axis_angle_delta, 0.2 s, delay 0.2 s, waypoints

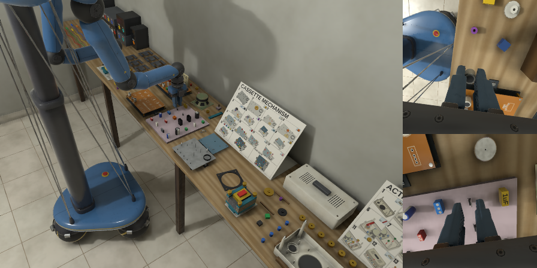R 498 -134 46, 0 1 -100, 100 2 0, 21. L 314 215 74, 0 0 -100, 100 2 0, 17. Base. Camera -253 -1360 1068, 46 60 -65, 82 -58 4

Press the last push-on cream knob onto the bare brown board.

right position: 0.0 0.0 0.0
left position: 1.0 -8.4 0.0; rotation: -0.80 0.37 -0.48 0.2; gripper: 0.0
base: 0.0 0.0 0.0
